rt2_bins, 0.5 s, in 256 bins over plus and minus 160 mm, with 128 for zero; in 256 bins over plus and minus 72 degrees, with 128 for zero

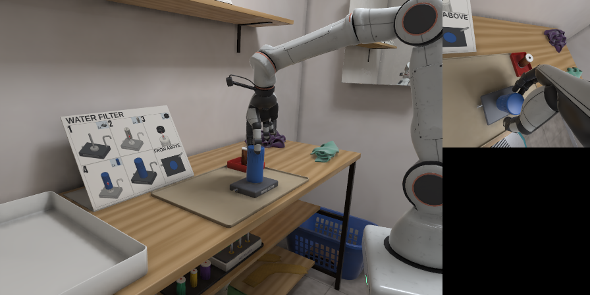R 539 -215 968, -13 28 -95, 34 -89 -31, 74, tips 22 19 177, 34 114 178, 9 114 178, -14 57 92, -30 56 84. Base. Camera 283 806 1240, 34 -91 -25, -94 -35 2

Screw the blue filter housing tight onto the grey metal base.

0 130 128 128 136 131 203 117 128 128 128 128 128 128 128 128 128 128 128 128 128 128 128 128 128 128
